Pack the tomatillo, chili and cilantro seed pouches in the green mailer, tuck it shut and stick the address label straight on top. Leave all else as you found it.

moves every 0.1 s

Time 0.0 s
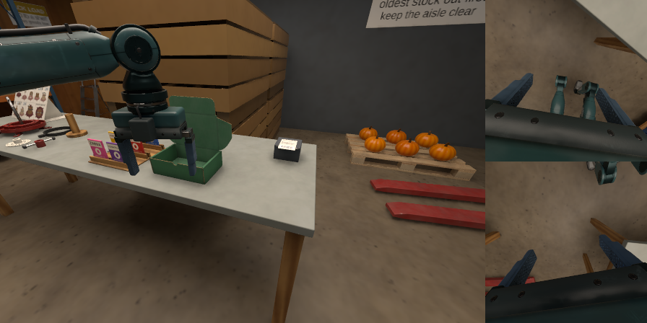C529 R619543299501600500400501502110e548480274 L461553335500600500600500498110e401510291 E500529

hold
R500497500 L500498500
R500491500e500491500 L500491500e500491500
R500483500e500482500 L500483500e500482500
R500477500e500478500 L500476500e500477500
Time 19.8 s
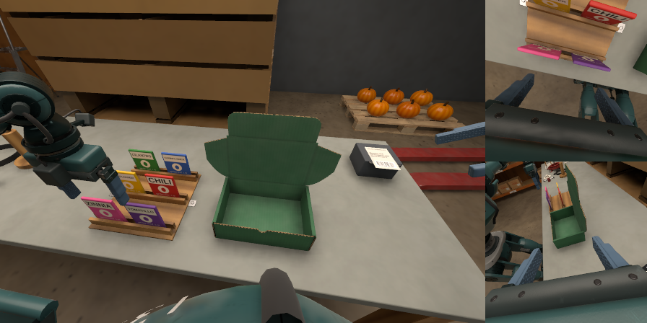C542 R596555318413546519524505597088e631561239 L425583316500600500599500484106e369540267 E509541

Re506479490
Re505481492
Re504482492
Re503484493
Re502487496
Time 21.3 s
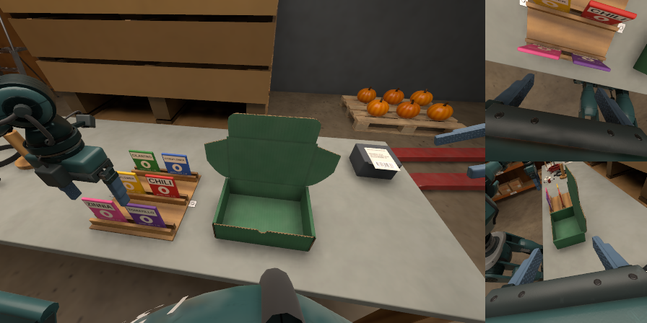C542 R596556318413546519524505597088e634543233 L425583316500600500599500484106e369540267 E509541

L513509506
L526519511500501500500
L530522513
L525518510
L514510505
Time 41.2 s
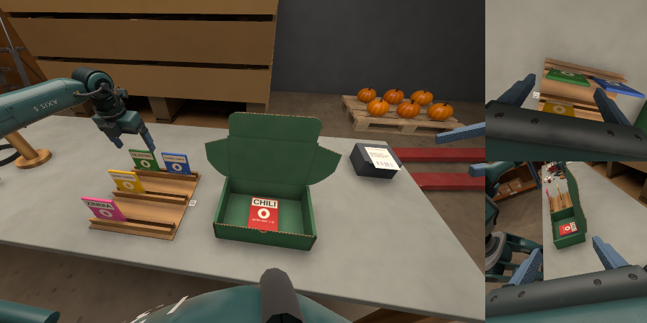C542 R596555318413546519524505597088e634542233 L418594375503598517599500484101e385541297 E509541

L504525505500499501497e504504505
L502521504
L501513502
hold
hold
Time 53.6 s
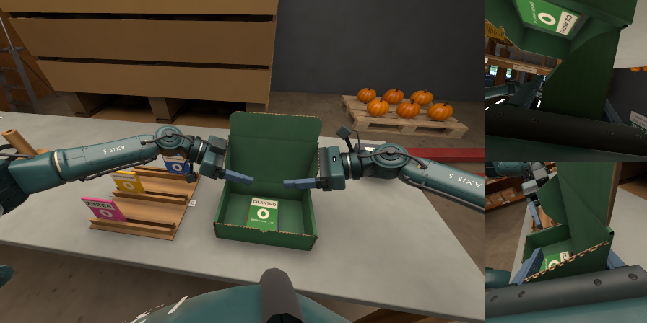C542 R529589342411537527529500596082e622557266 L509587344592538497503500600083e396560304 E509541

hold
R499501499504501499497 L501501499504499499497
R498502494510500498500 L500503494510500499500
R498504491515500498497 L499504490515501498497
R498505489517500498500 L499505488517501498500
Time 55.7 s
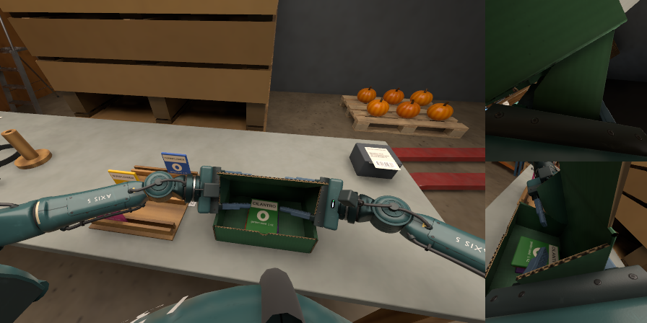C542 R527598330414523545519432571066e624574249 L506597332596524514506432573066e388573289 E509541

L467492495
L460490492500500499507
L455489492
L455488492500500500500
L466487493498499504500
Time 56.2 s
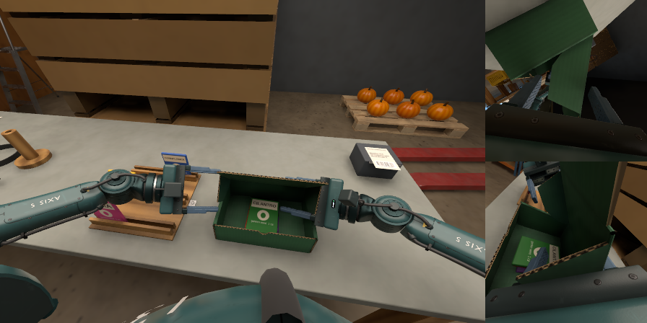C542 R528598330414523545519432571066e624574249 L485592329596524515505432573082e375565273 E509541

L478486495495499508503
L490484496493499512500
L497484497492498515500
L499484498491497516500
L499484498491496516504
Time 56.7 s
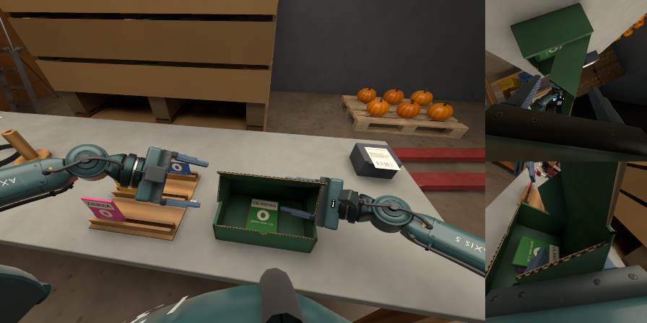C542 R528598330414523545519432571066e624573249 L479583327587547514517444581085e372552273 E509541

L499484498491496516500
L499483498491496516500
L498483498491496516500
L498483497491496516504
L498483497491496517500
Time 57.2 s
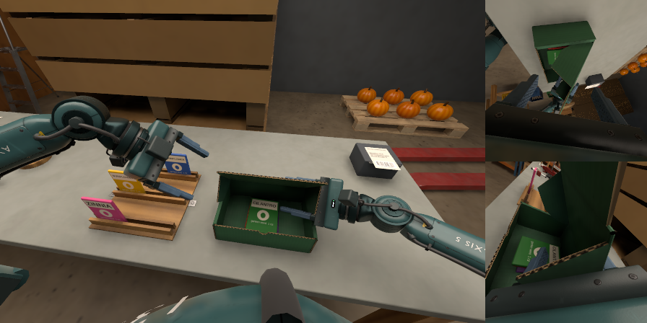C542 R528598330414523545519432571066e624573249 L478574325568573510525464590093e377552283 E509541

L499483497491497516500e520493533
L503485496490497516500
L508489495491497515504
L517493494492497516500
L525497493491497517500
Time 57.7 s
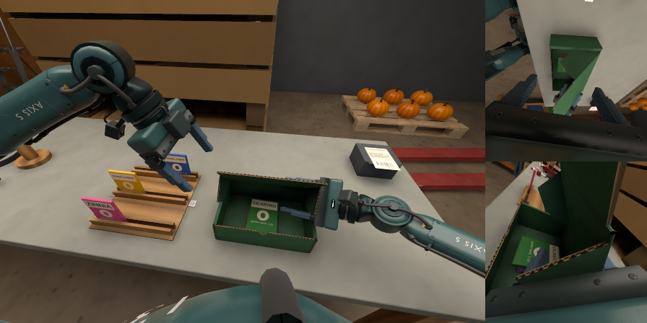C542 R528598330414523545519432571066e624574249 L481568323543590500527487595097e391548302 E509541

L537502492491497517500
L545506491491497516505
L550508490491497516500
Re500502499 L550508490491497516500e568481525
L551507489492498516500e567472516
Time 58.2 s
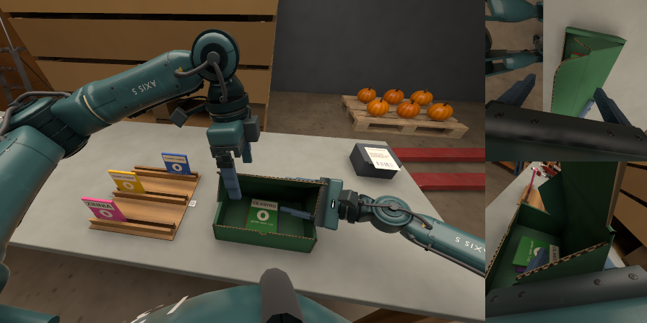C542 R528598330414523545519432571066e624574249 L502570318516598487523509597102e426541321 E509541

Re501499500 L548508490492498515503e565475509
L537514493494498511500e551489503
R502500500500500500515 L524520496496498507500e533503501
R507498496 L511523498
R516495492 L504520499
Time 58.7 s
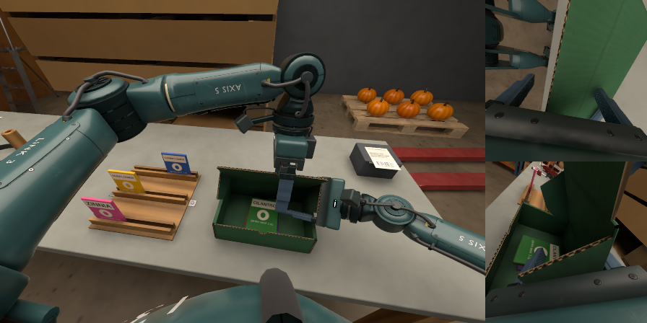C542 R529598330414524545518432571080e625572248 L521579314495597476515524596105e449537323 E509541

R527493485 L500513499
R537490481
R542489479
R541489482500500500504
R534492498495501499500
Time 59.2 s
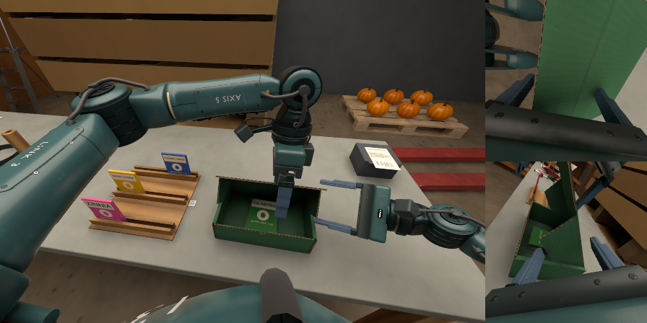C542 R546593321414524545519432571081e631564231 L521582314496597477515524596105e449538323 E509541

R524497517490501497504
R518500533486501495500
R513502542483501494505 L500503499
R511502545482502493500 L499510493502500500500
R511502546482502493504 L498517487504500500500
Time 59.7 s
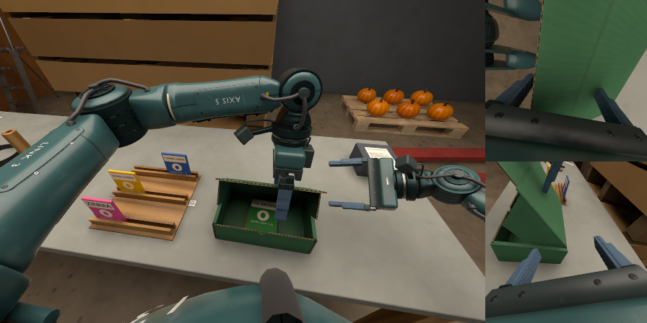C542 R558592336418542538515452586094e629563245 L521583313496597478516522596105e448539323 E509541

R511502544482502493500e484495548 L497521486506500499500
R509503542483502493504e480492550 L498521487507500499500
R503505538485502494500 L498521489508500499500
R495508534486502495500 L499519491508500499500
R486511528487502495500 L499511495504500499500
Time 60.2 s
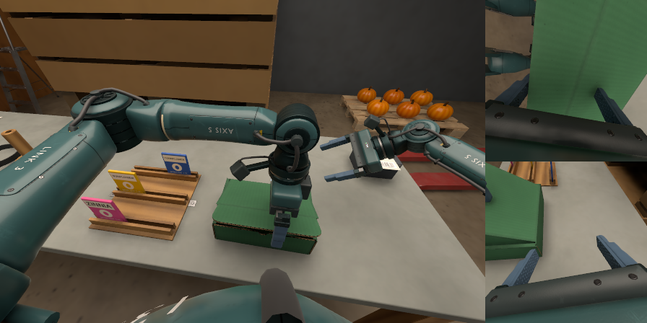C542 R561595357424560524514479597102e618561270 L520594307498600492516508598105e446541323 E509541

R476515523489502495500 L500502498
R465519516491502496500 L500490504495500501500
R456522510493501497500 L501480509490500502500
R451524507494501497500 L502474511487500502500
R451525505494501497500 L502472511486500501500
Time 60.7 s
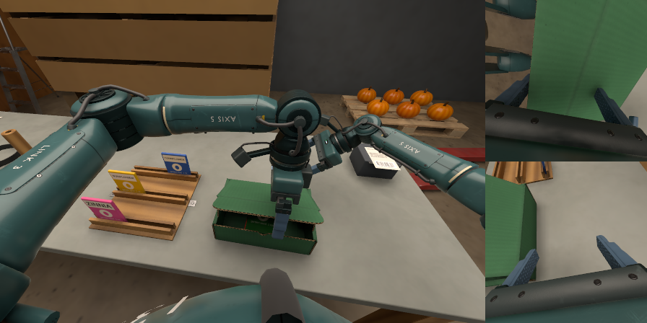C542 R541605366429568515516495599102e603562286 L520587309496598482516519597105e447540323 E509541

R456523504495501498500 L502473509487500501500
R464521502497501499500 L501477507489500502500e506488499
R473519501 L501486504493500501500
R480517500499500500500
R488511500
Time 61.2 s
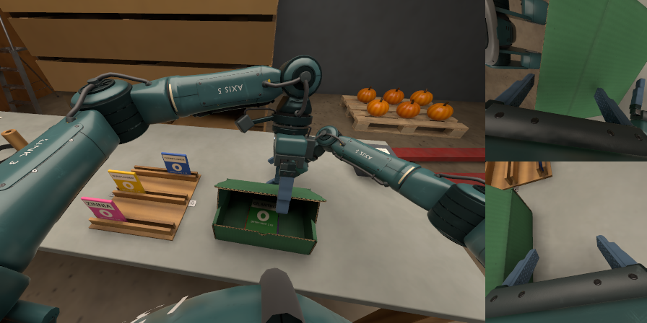C542 R523616367430570511516501599102e590567292 L521578312494594466515535593105e450536323 E509541

hold
hold
hold
R501499497500501500500 L498499503498501501500
R502499493500502500500 L496499507496503501500e502497500
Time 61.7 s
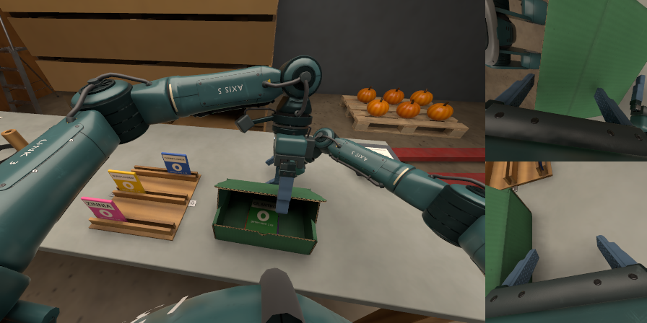C542 R522617367430571511517501599102e590567292 L520578313494593465516536592105e450537323 E509541

R502500491 L498502507498502500500e499492499
R502500492500502500500e512498495 L500507506503501500500e498492499
R501500495 L500510503506500499500e497497500
L500511500508500498500
L499513500509500498500
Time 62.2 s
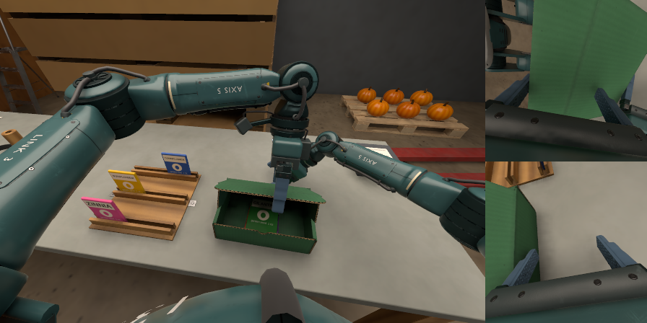C541 R523617364430570514520500598101e595566290 L520581315494595470518531593106e449534323 E509541

L499514503511500499500
R499502498 L500515506514500498500
L501517509516499497500
L501520511517499497500
L502520512516499497500
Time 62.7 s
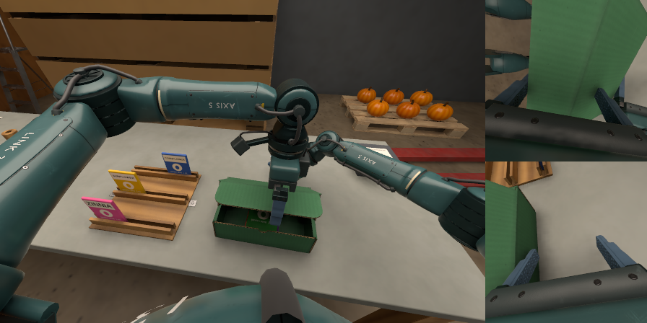C542 R524617365430570514520500598100e595566290 L520587315498600492519508598107e446533323 E509541

L501522512514500498500
L501523512511500499500
L501525512508499499500
L501524510505500500500
L500523510502500501500
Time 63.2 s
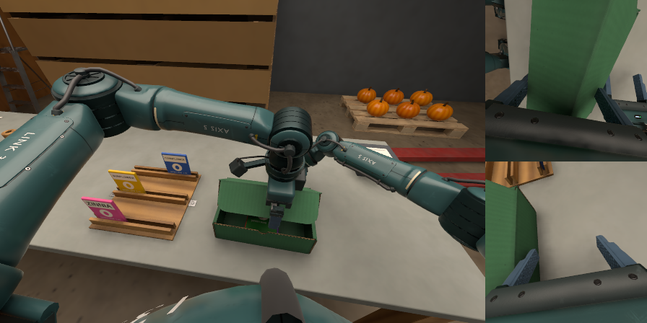C541 R524617364430570514520500598101e595566290 L521595320503599515519484597106e445533323 E509541

L500522510499500501500
L500516506
L499509501497500501503
L497497492500500501500
L496483483503500500500
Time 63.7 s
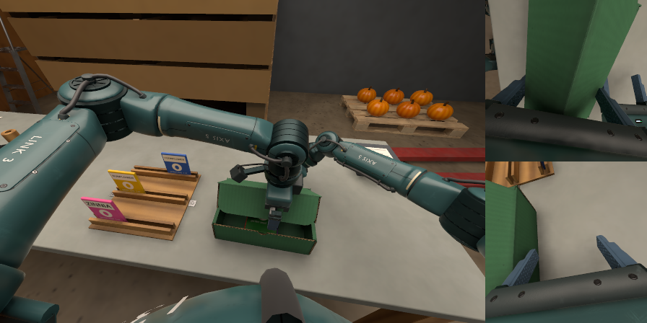C542 R523617363430570513519501598102e595566290 L521599321503598519519481596109e445534323 E509541

L496473476503500500500
L496470474501500500497
L497468476496500501500
L497468482492499502491
L499470492489499502500
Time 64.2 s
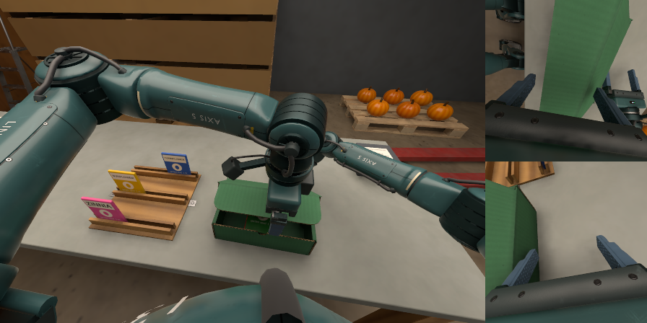C542 R523617364430570513519500598102e595566290 L519583310502599517519483597099e445526322 E509541

L500475499488500502500
L501485501492500501500
L500495501
L500500500499500500500
L500500500
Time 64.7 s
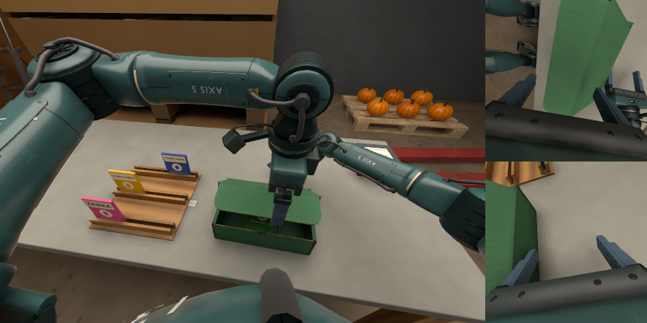C542 R523617364430571513519500598102e595566290 L519576309501600505519495598099e445525322 E509541

hold
L501501502500500500462
L501504510498501501500
R501500501500501500500 L501508517496501501460
L501512513498501500467
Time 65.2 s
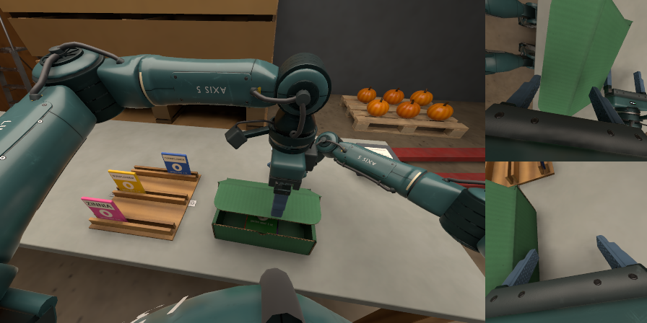C542 R523617364430570514520500598102e595566290 L519577313500600502520498598081e445527322 E509541

L500516504503501499473
L500516500511500498500e500496499
L500515500516500497488e499494499
L500514502518500497500e501495499
L500516503517500497496
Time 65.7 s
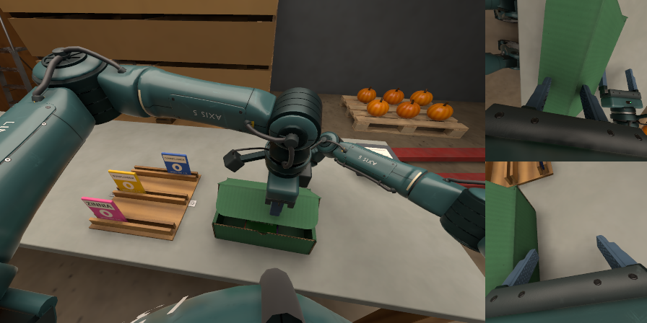C542 R523617364431570514520500598101e595566290 L519584314503598518520482596051e445526322 E509541

L500517504512500498500
L500518505507500499496
L500518505505500499500
L500518503506500499497
L500518500511500499500
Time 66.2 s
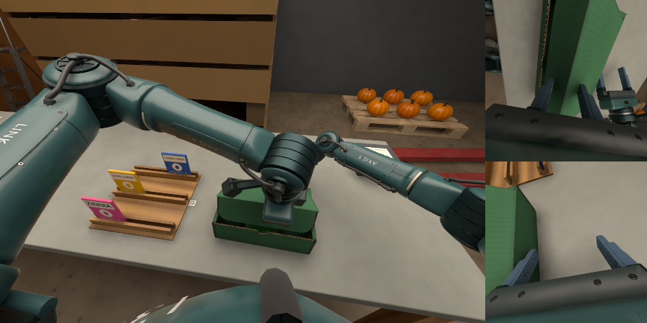C542 R524617364431570514520500598101e595566290 L520593315507593536519463591042e446528322 E509541

L499518498515500498500
L499515497516500497500
L499512497512500498504
L499508497502500500500
R501499500501500500488 L499504497491499502503
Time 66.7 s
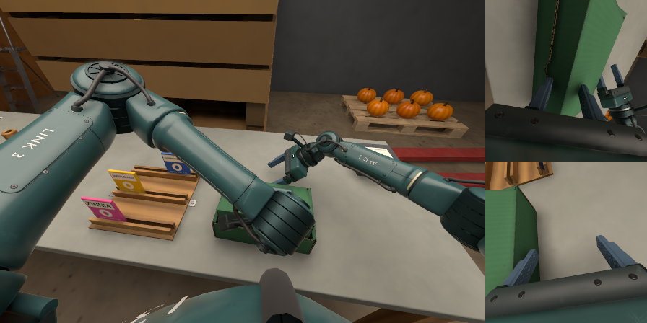C542 R523617364430570514520500598101e595566290 L519600313511584553518446582046e453531322 E509541

R509492505507500499500 L499502498484499503500
R521484510513500498482 L499502496482500504503
R529481510516499497500 L498502495482500504500
R534483507516499497492 L499502494481500504505
R542488501517500498500 L499505493481500503500
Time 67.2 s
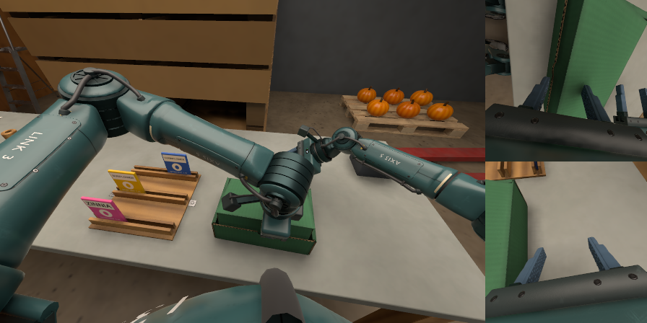C542 R535609367433569529519478596072e604563284 L519601311504597525520474595057e447533323 E509541

R548493495517500498495 L499508494482500503504
R552495492517499497500 L499510494482500503500
R552496492517499497494 L499511495482500503500
R552496492517499498500 L499512496483500503500
R551496491517499498494 L499511497486500503500
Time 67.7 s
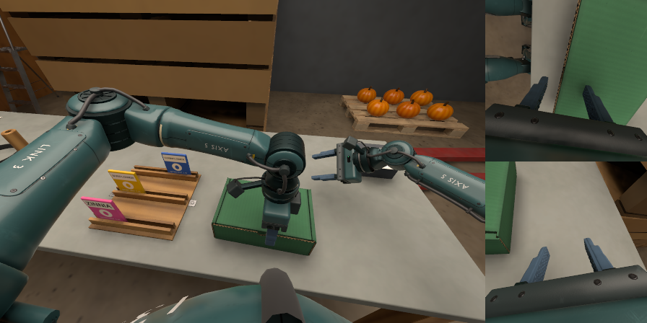C542 R562606363436560549516448584061e620565265 L518605309499600494520507598062e445541323 E509541

R551496491517499498500 L499507498492500502500
R552495492517500498495 L499504498496500501503
R553495492517500497500 L498493499498500501500
R552495492517499497494 L496480502499500501497
R552495491518499497500 L487476511501500500500e487482499
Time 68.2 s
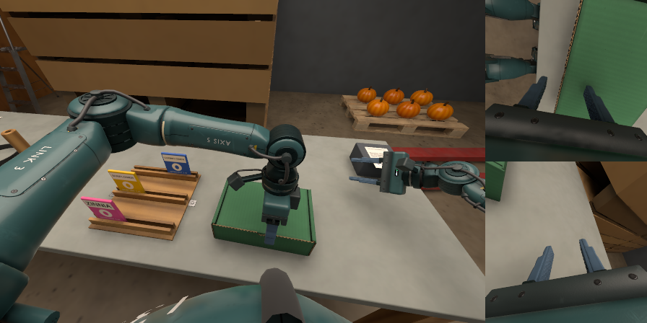C542 R590604358438545565512424564044e627568248 L517602309497599487520514597061e444540323 E509541

R552495490518499497495e503505480 L476481520503500499496e474484498
R551494491517499497500 L466488528504500499500
R551493491518499497494 L461492532505500499496
R551495491518499497500 L460495533505500500500
R550494492517500497497 L460495533505500500496
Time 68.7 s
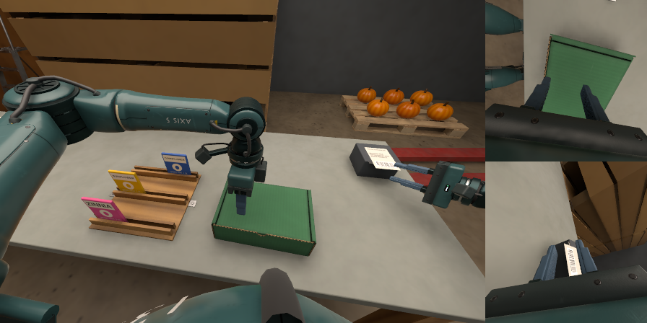C542 R618601352439525575506407536033e627573241 L500595323499600494520506598053e426536321 E509541

R539494493514500498500e488522510 L463495531505500500500
R529495495510499498500e480529515 L466496528505500500500
R518501496505500499500e482524515 L470496525504500499500
R508502498e491511507 L474496522503500499500
L482497515502500500500
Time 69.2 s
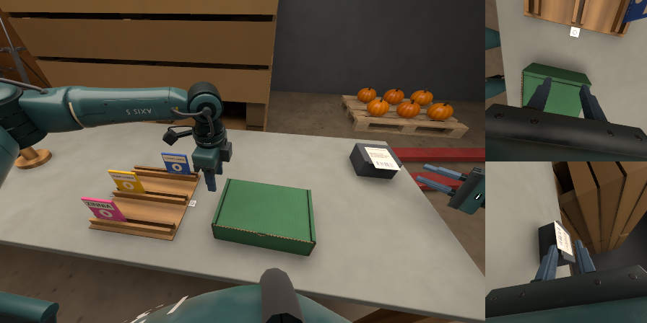C542 R632599349440514578504402521030e620583246 L483593338501600502520498598049e411535315 E509541

L492499507501500501497
hold
L500500500501500500500
hold
hold
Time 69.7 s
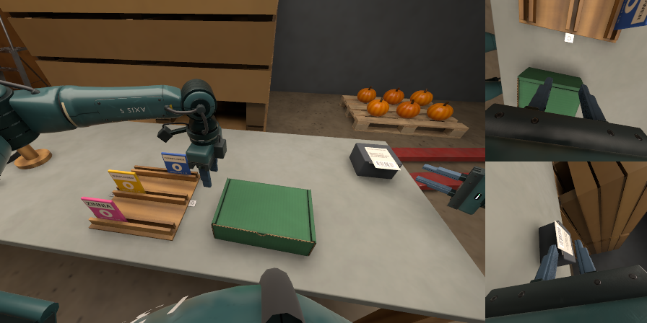C542 R632599349440515578504402521030e620583246 L481593340500600504520496598046e409535315 E509541

hold
R495508510500502499497
R490515519500505499494e488513511
R488517523500505499500e484515514
R489515521500504499494e484512515
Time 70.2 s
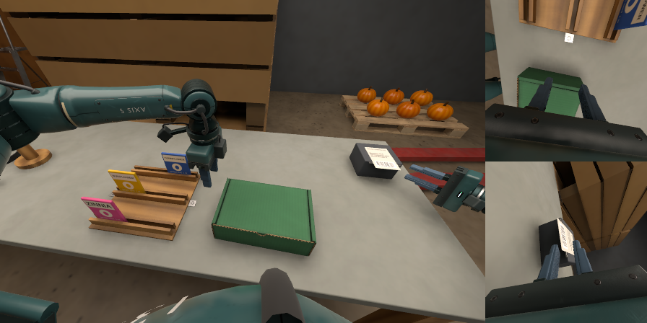C542 R629603354443515581504402521024e616586250 L481593340500600504520496598046e409535315 E509541

R490510518e486507516
R490506515500501500500e488505514
R493503510
R498501504
hold
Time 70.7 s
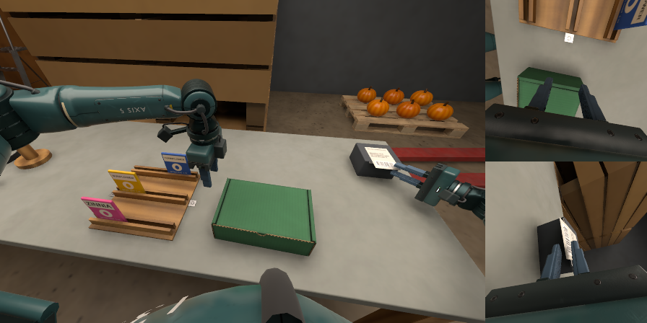C542 R625607362445515582504402521018e611589256 L481593340500600504520496598046e409535315 E509541

R501500499500500500482
hold
R500500500
hold
hold
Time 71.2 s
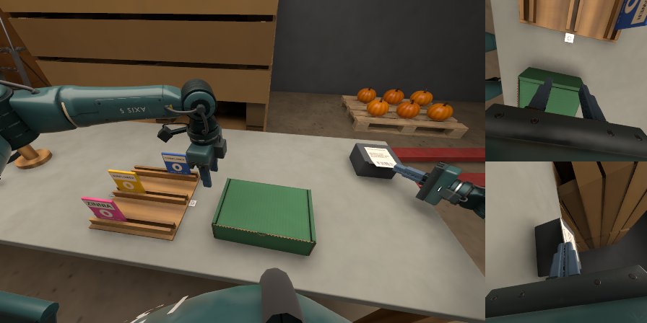C541 R625606362445514582504402520000e611589257 L481592340500600504520496598046e410535315 E509541

hold
R500491500
R499477500
R498467499
R496466497
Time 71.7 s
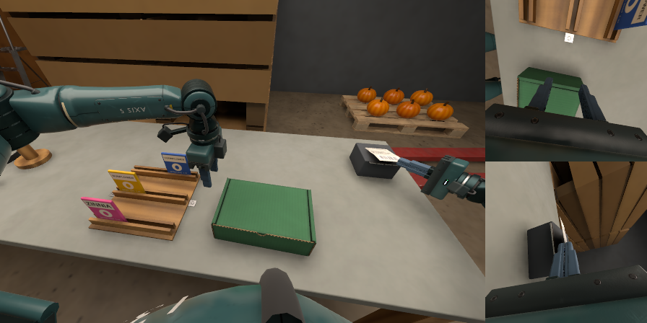C542 R625598362445515582504402521000e613587254 L481593340500600504520496598046e409535315 E509541

R491471496
R483477492
R470485487
R459491482
R451497478500500500500
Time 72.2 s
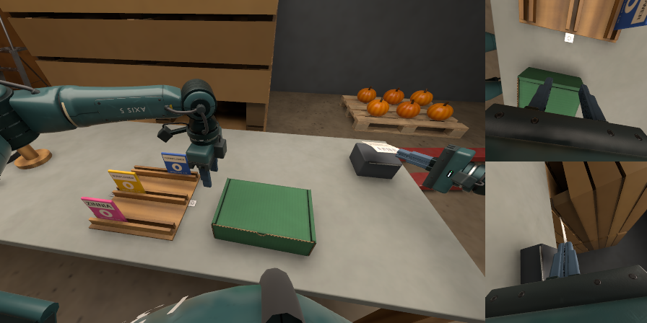C542 R615587358446516583504402521000e616590242 L481593340500600504520496598046e409535315 E509541

R448499477e497512465
R447499477
R447500477500500501500
R447500476
R447500476500500500500
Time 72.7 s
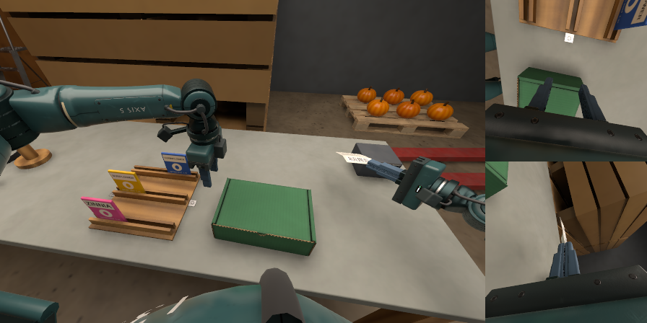C542 R584587345447516583504402521000e616592225 L481592340500600504520496598046e409535315 E509541

R448500477
R447501477500500500500e498501488
R447500476e486515490
R448499476e472528492
R448500477
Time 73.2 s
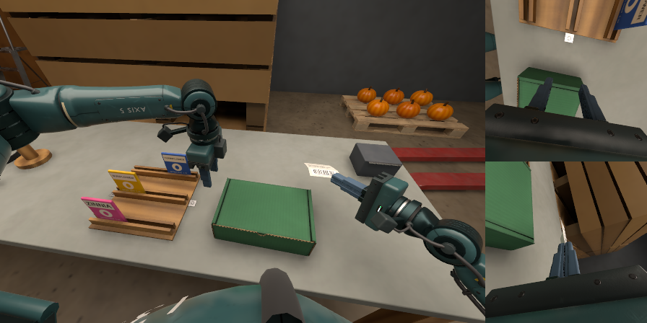C542 R556587332447516583504402521000e610597219 L481593340500600504520496598046e409535315 E509541

R448500478
R449501477500501500500
R450500477
R449500478
R453501480e440517483
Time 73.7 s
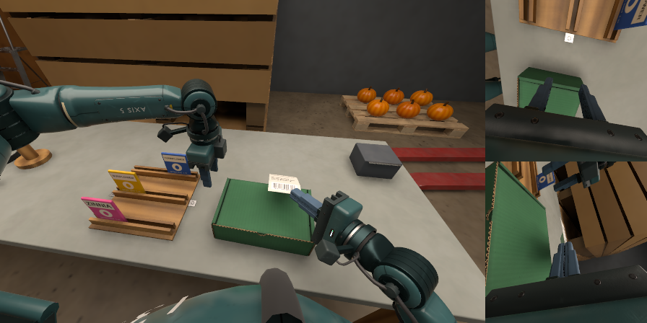C542 R528587321448516584505402521000e582614214 L481592340500600504520496598046e409535315 E509541

R467507485500500500500e449509478
R482512492e468502480
R494510497e487499489
R498504499500500500500e497499496
R500501500e501500500
